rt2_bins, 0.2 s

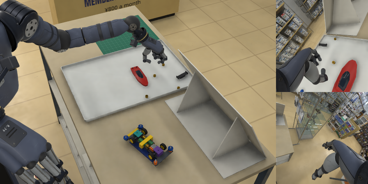R 472 -189 468, 0 0 -100, 100 0 0, 96, tips 15 -12 123, 21 106 124, 4 106 125, -13 107 122, -28 104 102. L 363 671 53, 0 -1 -100, -94 -34 0, 17, tips 17 -25 106, 17 -69 108, 7 -44 74, -10 -40 66, -21 -39 59. Base. Camera 789 -418 1010, -30 65 -70, 91 42 0

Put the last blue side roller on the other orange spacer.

0 128 128 128 128 128 128 0 128 128 128 128 128 128 128 128 128 128 128 128 128 128 128 109 160 124 129 128 154 211 128 128 128 128 128 128 128 128 128 128 128 128 128 128 128 128 128 128
